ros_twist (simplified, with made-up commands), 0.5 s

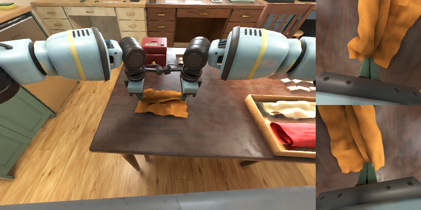R 563 -133 36, 8 1 -100, 99 -7 7, 1. L 575 54 35, 7 -1 -100, -99 8 -7, 2. Base. Head -3 52. Camera 224 -4 423, 61 -3 -79, -5 -100 0

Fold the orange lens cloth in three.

right_twist: {linear: {x: 0.002, y: -0.001, z: 0.002}, angular: {x: -0.02, y: 0.02, z: -0.03}}
right_gripper: {position: 0.001}
left_twist: {linear: {x: 0.008, y: -0.003, z: 0.002}, angular: {x: 0.02, y: 0.02, z: -0.02}}
left_gripper: {position: 0.001}
cmd_vel: {linear: {x: 0.000, y: 0.000}, angular: {z: 0.000}}
head: {pan: 0.00, tilt: 0.00}
